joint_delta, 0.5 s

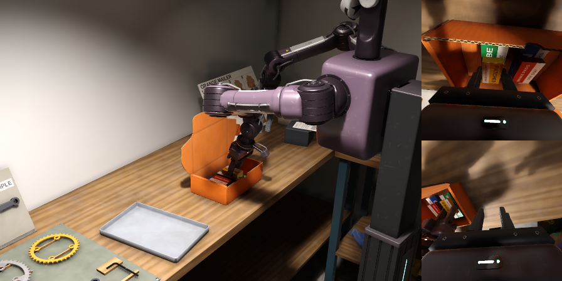R joints 105 32 -120 88 -62 19 -27, 536 -151 1005, -2 14 -99, -10 -99 -14, 35. L joints 82 18 -110 90 -64 -27 -10, 514 53 899, 34 5 -94, -16 99 0, 41. Torso joints 828. Base. Camera -602 1311 1770, 64 -65 -41, -71 -70 1

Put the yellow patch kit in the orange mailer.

R500500500499500500500500 L497502497500506498496495 B500500500
